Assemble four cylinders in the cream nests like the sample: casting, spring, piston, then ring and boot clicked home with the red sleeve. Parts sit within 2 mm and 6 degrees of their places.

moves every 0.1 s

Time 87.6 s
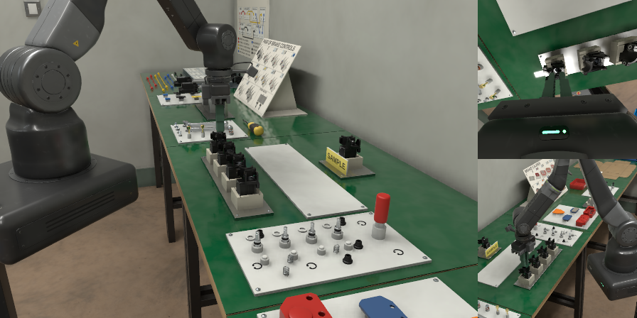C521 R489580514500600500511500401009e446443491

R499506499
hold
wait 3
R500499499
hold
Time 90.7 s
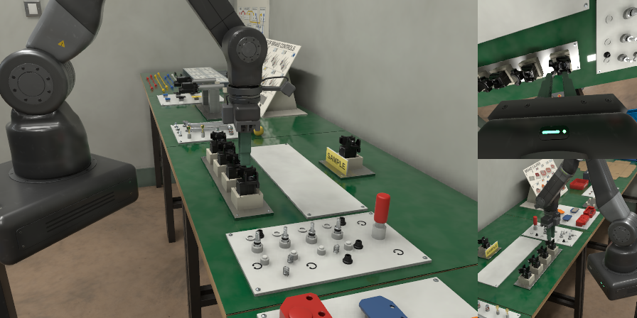C521 R504579449500600501511501401020e459439458

R512501449
R512503450
R512506451
R512510451
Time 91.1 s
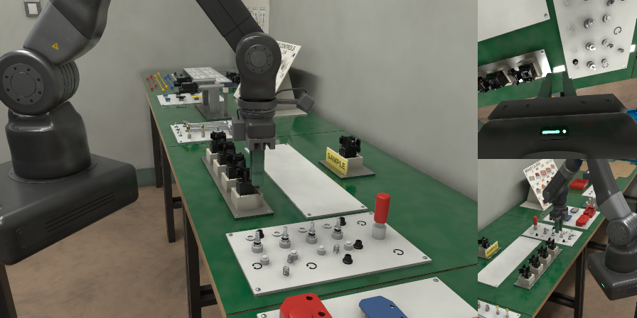C521 R510581427500600501511501401020e464442446

R512512451
R512513452
R511513452
R511513452
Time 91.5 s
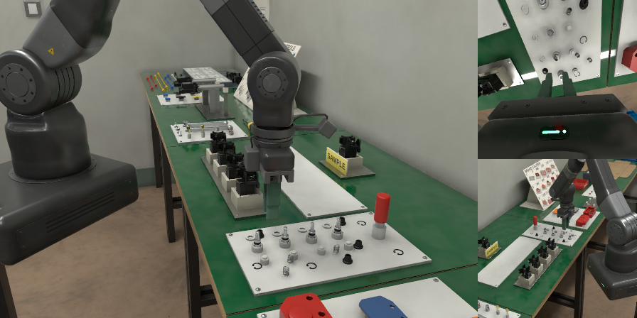C521 R515587405500600501511501401020e472449433

R511512454
R510511458
R507508468
R504505480
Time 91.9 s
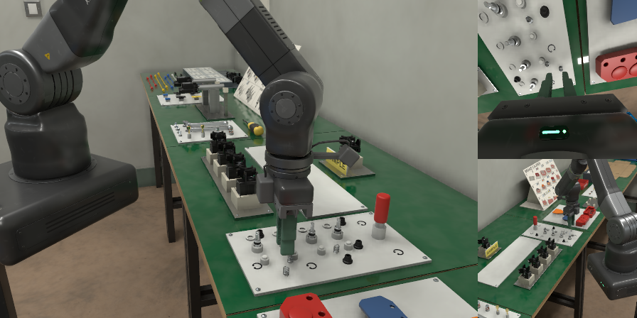C521 R519591388500600501511501401020e477456421

R502502491
hold
hold
hold
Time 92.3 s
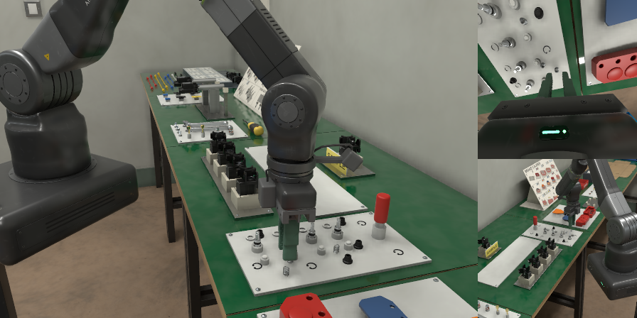C521 R519592387500600500511500401020e478457420

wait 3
R499499502
hold
hold
R500500501
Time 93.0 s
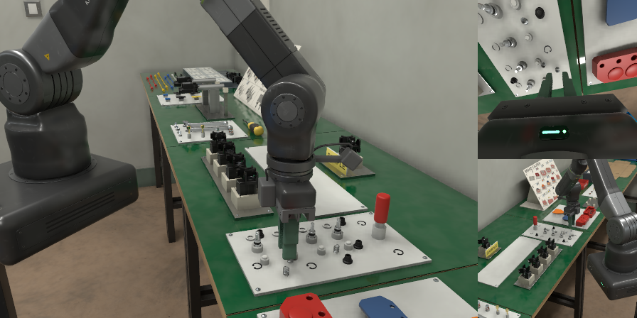C521 R519592387500600500511500401020e478456420

hold
hold
R499505500
R499511500
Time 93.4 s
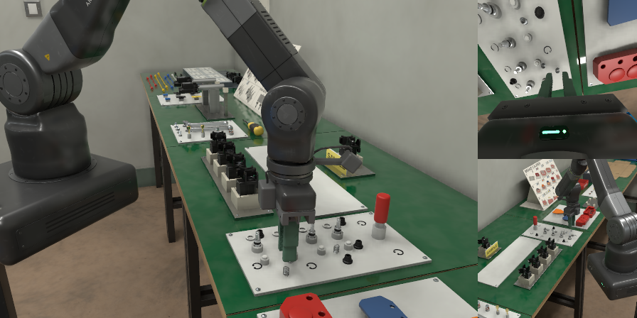C521 R519594387500600500511500401020e478457420

R500514501
R500513501
R499511501
R499508500
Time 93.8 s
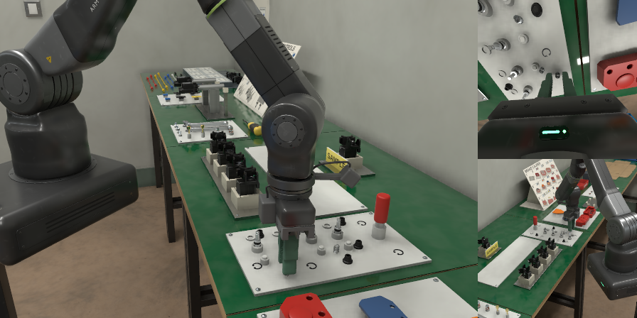C521 R519599387500600500511500401020e482461419

R499504500
hold
hold
R499500501500500500488
hold
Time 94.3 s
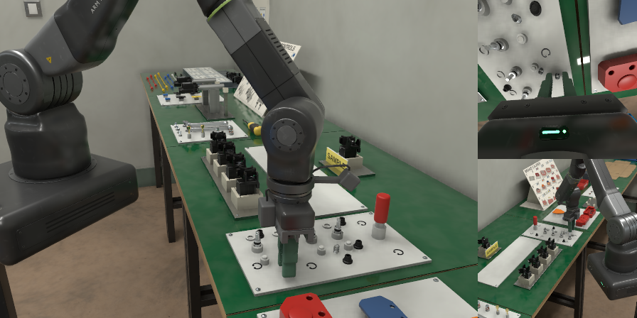C521 R519600387500600500511500401020e482462418

hold
hold
R499499501500500500497
hold
R500499500
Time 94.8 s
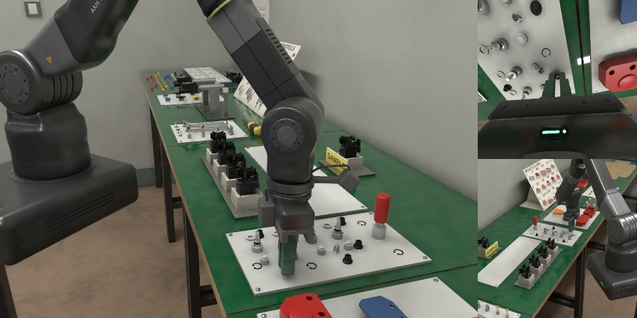C521 R519600388500600500511500401009e482462418

hold
hold
hold
R498490504
R496480509
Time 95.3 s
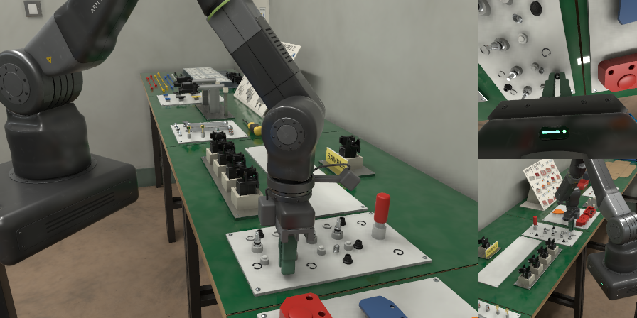C521 R519598388500600500511500401009e481461419

R493473522
R491470534
R490468540
R490469542
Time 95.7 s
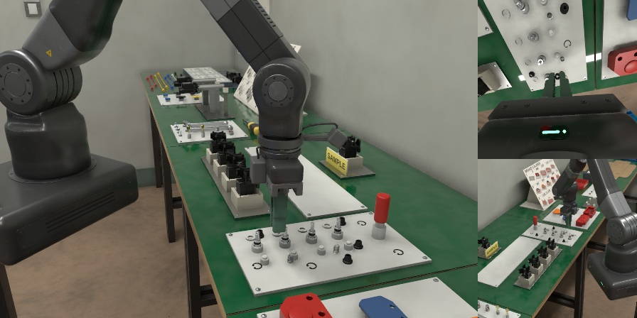C521 R516586401500600500511500401009e473450429

R489474545500500500500
R488481548
R487490550
R487497551
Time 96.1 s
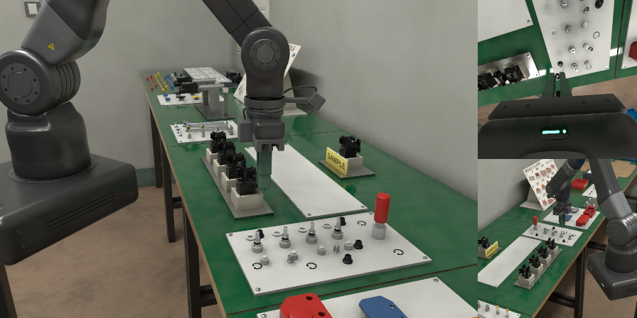C521 R511577422500600500511500401009e463442442

R488500552
R487500552
R487499552
R487500552
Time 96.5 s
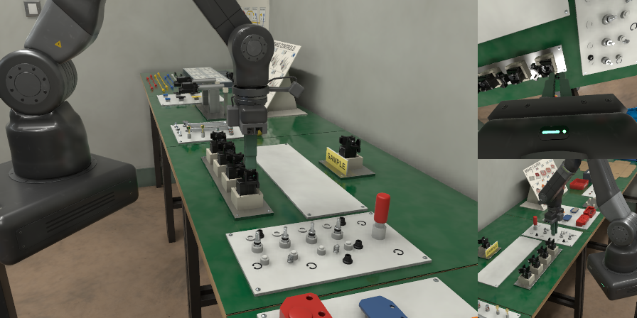C521 R506577445500600499511499401009e459439454

R487500552
R487499552
R487499552
R487500552
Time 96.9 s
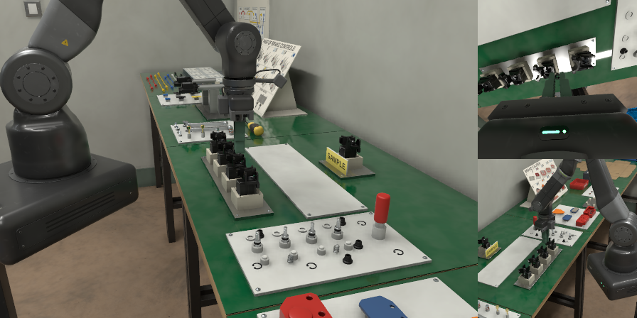C521 R501577468500600499511499401009e454438466

R487500552
R488500550
R490504540
R493509529
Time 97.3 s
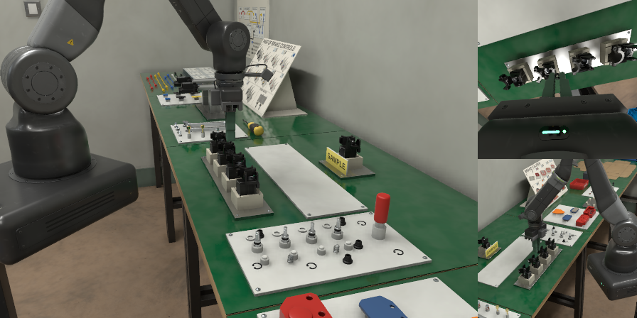C521 R496578488500600499511499401009e450439477

R497511515
R499510504
hold
R499501499
